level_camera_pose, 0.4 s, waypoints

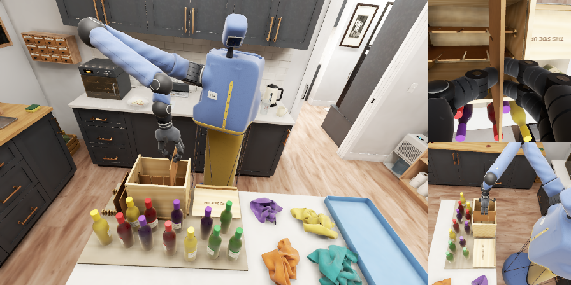R -142 644 724, 15 99 -1, 99 -15 -5, 0, tips 0 -12 176, 15 9 177, -15 11 177. Base. Camera 1016, 5 59 80, 100 -9 0
R464661431515599499599485495000t500500500i500500500m500500500 B500500500

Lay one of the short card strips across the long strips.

R464696431514599497599486495000t500513494i500494498m500494498
